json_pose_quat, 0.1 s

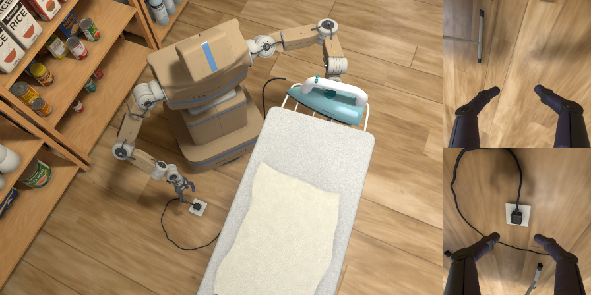R 391 -309 155, 32 10 -94, -64 75 -14, 59, tips 0 -38 146, 0 38 147. L 415 470 451, 25 -9 -96, -85 46 -26, 60, tips 0 39 146, 0 -38 147. Camera 1020 -180 2013, -40 7 -91, 40 91 -10
{"right": {"position": [0.391, -0.309, 0.155], "rotation": [0.168, -0.352, 0.921, -0.011], "gripper": 0.059, "thumb": [0.000, -0.038, 0.146], "index": [0.000, 0.038, 0.147]}, "left": {"position": [0.415, 0.470, 0.451], "rotation": [0.085, -0.509, 0.850, -0.105], "gripper": 0.060, "thumb": [0.000, 0.039, 0.146], "index": [0.000, -0.038, 0.147]}}

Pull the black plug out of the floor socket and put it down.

{"right": {"position": [0.392, -0.308, 0.144], "gripper": 0.060}, "left": {"position": [0.416, 0.470, 0.441], "rotation": [0.085, -0.509, 0.850, -0.106]}}
